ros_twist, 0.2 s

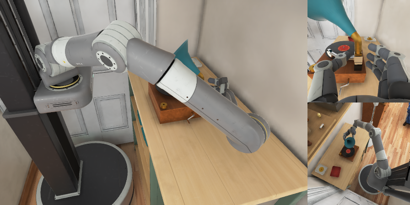R 598 -197 141, 2 98 -18, 100 -2 0, 48, tips 0 -37 175, 30 35 178, 0 34 178, -30 34 178. Base. Camera 282 -742 550, 17 77 -62, 98 -21 1

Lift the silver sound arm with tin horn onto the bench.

twist: {linear: {x: -0.001, y: 0.000, z: -0.003}, angular: {x: 0.00, y: 0.00, z: 0.00}}
gripper: {position: 0.039}
thumb: {thumb_x: 0.000, thumb_y: 0.023, thumb_z: -0.001}
index: {index_x: 0.000, index_y: -0.027, index_z: 0.000}
middle: {middle_x: 0.000, middle_y: -0.024, middle_z: 0.000}
ring: {ring_x: 0.000, ring_y: -0.028, ring_z: 0.000}
cmd_vel: {linear: {x: 0.000, y: 0.000}, angular: {z: 0.00}}
